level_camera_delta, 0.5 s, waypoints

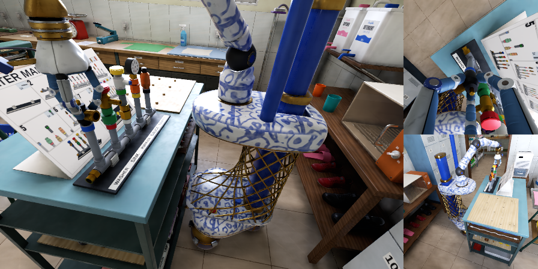R -267 217 382, 1 100 -1, -31 1 95, 24, tips 0 -19 146, 17 10 147, -18 10 146. Base. Camera 1235, 3 58 82, 100 -6 0

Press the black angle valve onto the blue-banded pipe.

R502511500501500500486t500521489i474485483m526485484 B500500500
